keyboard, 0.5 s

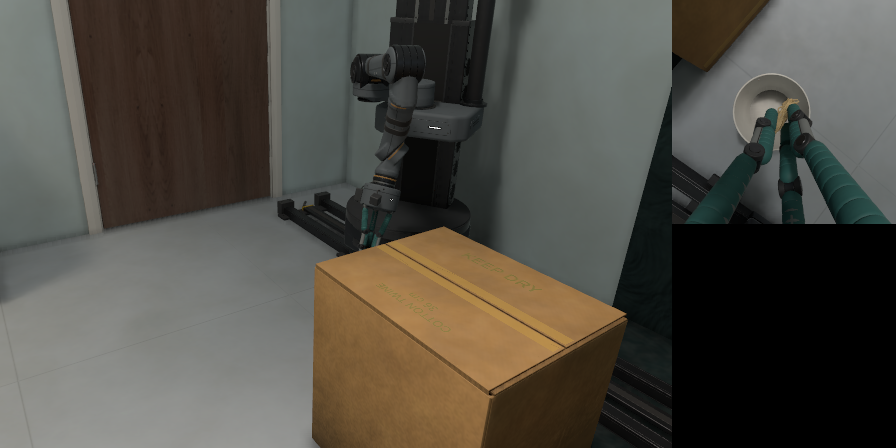R 100 655 1292, -21 91 -35, -85 -35 -41, 16. Base. Camera 933, 1 40 92, 100 -3 0

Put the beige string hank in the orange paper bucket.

> f35 s4 q1 x16
